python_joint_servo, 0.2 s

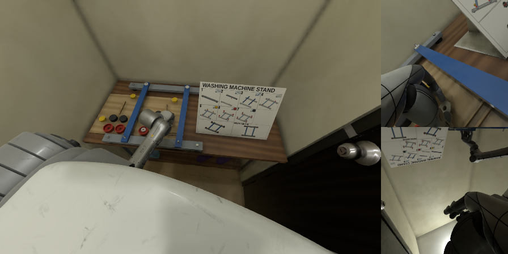R joints -59 13 -19 94 -10 101 -120, 79 -291 192, 44 -35 82, 52 85 9, 104, tips 9 -10 133, 25 112 135, 7 113 135, -11 113 131. L joints -9 14 -9 119 5 -71 12, 473 306 25, 0 0 -100, -100 2 0, 9, tips 17 -33 122, 18 -70 123, 7 -47 73, -11 -43 65. Torso joints 854. Base. Camera 114 26 718, 49 20 -85, 38 -93 0
right.servo_j([-1.021, 0.220, -0.324, 1.637, -0.179, 1.756, -2.098])
right.gripper.move(0.104)
right.move_thumb(0.009, -0.010, 0.133)
right.move_index(0.025, 0.112, 0.135)
right.move_middle(0.007, 0.113, 0.135)
right.move_ring(-0.011, 0.113, 0.131)
left.servo_j([-0.162, 0.240, -0.161, 2.085, 0.095, -1.244, 0.201])
left.gripper.move(0.009)
left.move_thumb(0.017, -0.033, 0.122)
left.move_index(0.018, -0.070, 0.123)
left.move_middle(0.007, -0.047, 0.073)
left.move_ring(-0.011, -0.043, 0.065)
torso.move(0.854)
base.move(0.000, 0.000, 0.000)

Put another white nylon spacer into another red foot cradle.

left.servo_j([-0.175, 0.299, -0.127, 2.147, 0.182, -1.280, 0.172])
left.gripper.move(0.000)
left.move_thumb(0.017, -0.037, 0.121)
left.move_index(0.019, -0.067, 0.122)
left.move_middle(0.007, -0.048, 0.072)
left.move_ring(-0.011, -0.044, 0.064)
